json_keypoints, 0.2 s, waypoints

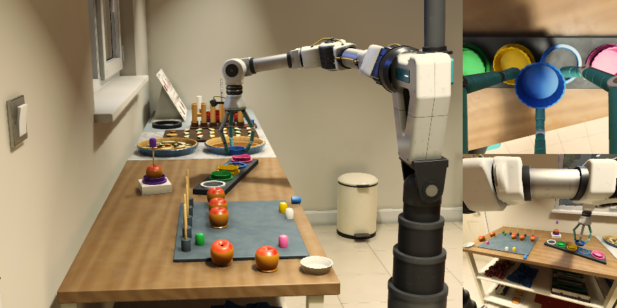R 486 -630 898, 0 1 -100, -74 -67 0, 66, tips 0 -39 199, 35 19 200, -33 20 200. Base. Camera 571 1597 1379, -3 -98 -22, -100 3 -1
{"arm": {"points": [486.1, -631.7, 1017.6, 517.4, -601.6, 897.8, 453.6, -659.0, 897.4], "thumb": [0.0, -39.2, 199.3], "index": [34.8, 19.2, 199.6], "middle": [-33.5, 20.0, 199.7]}, "base": [0.0, 0.0, 0.000]}

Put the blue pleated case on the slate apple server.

{"arm": {"points": [485.0, -671.9, 997.9, 511.1, -647.4, 878.0, 459.1, -695.7, 877.8], "thumb": [0.0, -35.3, 198.7], "index": [26.8, 16.1, 198.6], "middle": [-26.8, 16.1, 198.6]}, "base": [0.1, 0.0, 0.000]}
